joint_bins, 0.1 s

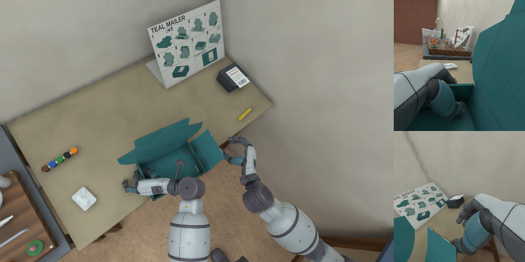R joints -6 13 -9 123 -44 -59 118, 561 -295 110, 82 9 -56, 21 -97 15, 43, tips 21 27 153, 30 90 155, 6 90 154. L joints 26 5 -40 88 -44 -87 133, 702 53 24, 70 -3 -72, -14 -99 -10, 32, tips 21 -43 153, 29 -67 155, 9 -124 159. Torso joints 553. Base. Camera 486 118 950, 22 -37 -90, -62 -77 16

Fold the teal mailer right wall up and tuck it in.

132 129 127 131 141 118 132 92 128 128 128 128 128 128 128 128 128 128 128 128 128 128 128 128 38 128 128 128 128 128 128 128 128 128 127 128 128 128
